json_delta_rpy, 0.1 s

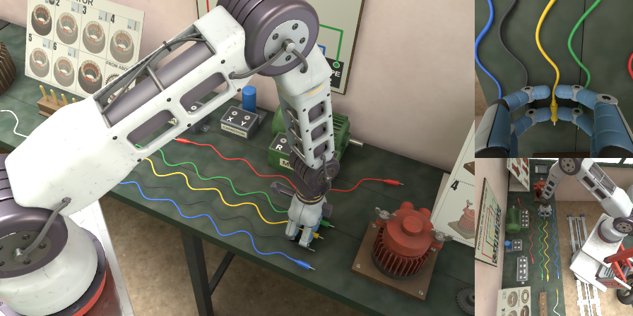R 708 30 2, 0 -1 -100, 80 60 0, 5, tips 18 -12 131, 18 9 131, -18 11 130, -18 -11 130. Base. Camera 344 -444 965, 25 60 -76, 91 -41 -2

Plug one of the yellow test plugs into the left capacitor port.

{"arm": {"grip": 0.00, "thumb": {"thumb_x": 0.0, "thumb_y": 1.0, "thumb_z": 0.0}, "index": {"index_x": 0.0, "index_y": -1.4, "index_z": 0.0}}}
